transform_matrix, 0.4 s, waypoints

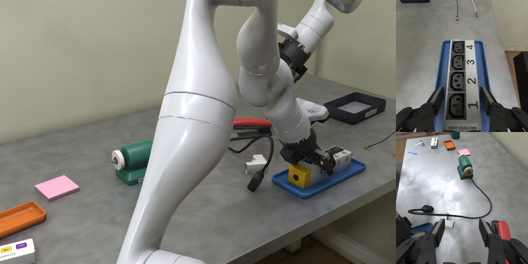R 570 -166 183, 9 65 -76, 99 -14 0, 63. L 416 -223 39, 10 -61 -79, -99 -17 0, 66. Camera -302 483 546, 81 -43 -40, -47 -88 0
right matrix: 0.099 0.991 0.092 0.570 0.750 -0.135 0.648 -0.166 0.654 0.004 -0.756 0.183; gripper: 0.063
left matrix: 0.135 -0.986 0.102 0.416 -0.777 -0.169 -0.607 -0.223 0.616 0.003 -0.788 0.039; gripper: 0.066

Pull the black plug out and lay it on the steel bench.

right matrix: 0.099 0.991 0.091 0.570 0.750 -0.135 0.648 -0.166 0.654 0.004 -0.756 0.184
left matrix: 0.121 -0.988 0.097 0.414 -0.779 -0.155 -0.607 -0.217 0.615 -0.002 -0.789 0.049
